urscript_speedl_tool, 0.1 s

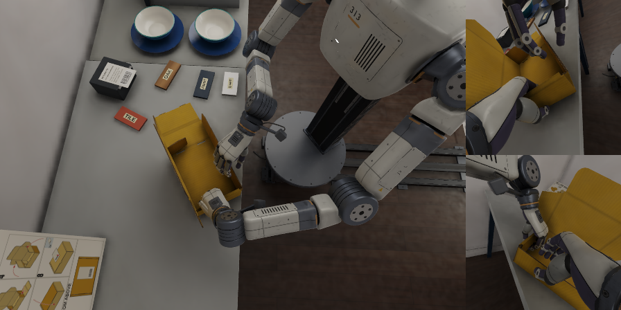R 13 860 249, -4 94 -35, -75 -26 -61, 28, tips 15 25 124, 21 68 126, 4 69 125, -12 69 121, -28 71 109. L -31 932 147, 2 100 -4, 51 -4 -86, 4, tips 15 -43 122, 21 -61 123, 4 -63 123, -13 -64 121, -27 -64 109. Base. Camera 1728, 1 95 33, 100 -1 0

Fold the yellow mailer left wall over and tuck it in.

speedl(in_tool([-0.015, 0.039, 0.028, 0.00, 0.00, 0.00]), a=5) # right
rq_move(180) # right
set_thumb([0.000, 0.000, 0.000]) # right
set_index([0.000, 0.000, 0.000]) # right
set_middle([0.000, 0.000, 0.000]) # right
set_ring([0.000, 0.000, 0.000]) # right
set_little([0.000, 0.000, 0.000]) # right
speedl(in_tool([0.000, 0.000, 0.000, 0.00, 0.00, 0.00]), a=5) # left
rq_move(255) # left
set_thumb([0.000, 0.000, 0.000]) # left
set_index([0.000, 0.000, 0.000]) # left
set_middle([0.000, 0.000, 0.000]) # left
set_ring([0.000, 0.000, 0.000]) # left
set_little([0.000, 0.000, 0.000]) # left
set_base([0.000, 0.000, 0.00])
